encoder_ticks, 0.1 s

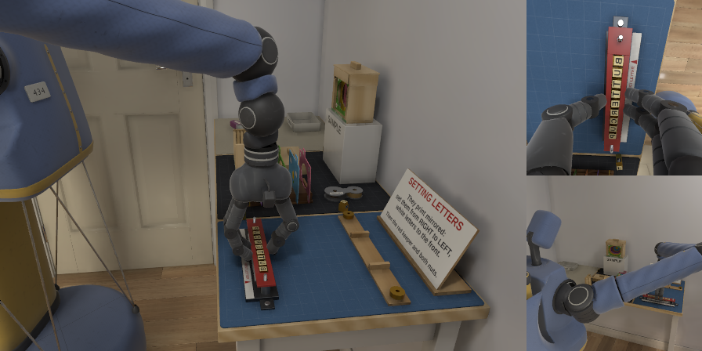R joints 120 48 -127 106 -72 15 -47, 743 -369 40, -1 1 -100, -98 -19 1, 27, tips 0 -24 176, 15 26 178, -15 26 178. Torso joints 535. Base. Camera 792 -1012 481, -6 91 -41, 100 7 0
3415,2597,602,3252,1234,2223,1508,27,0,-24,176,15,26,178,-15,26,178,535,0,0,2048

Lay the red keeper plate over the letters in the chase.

3414,2597,602,3252,1234,2222,1508,25,0,-25,177,15,26,178,-15,26,178,535,0,0,2048
